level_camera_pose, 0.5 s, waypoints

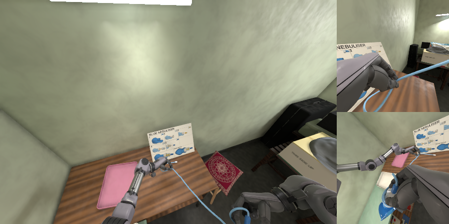R 244 506 37, -59 31 -75, -61 43 66, 26, tips 15 25 125, 22 65 125, 5 68 126, -12 43 56, -28 40 51. L 16 830 368, 70 70 -11, -41 27 -87, 0, tips 15 -37 126, 21 -54 126, 5 -50 126, -12 -43 56, -28 -40 51. Base. Head 6 40. Camera 1028, 0 64 77, 100 0 0
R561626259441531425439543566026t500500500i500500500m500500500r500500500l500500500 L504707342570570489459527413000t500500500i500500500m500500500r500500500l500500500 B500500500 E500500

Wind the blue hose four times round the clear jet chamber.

R550605272429499430430505571011t504536486i499483494m500481492l500500501 L506697346582556490472526408000t502482494i499509497m500507496r500501500l500501501 E499500
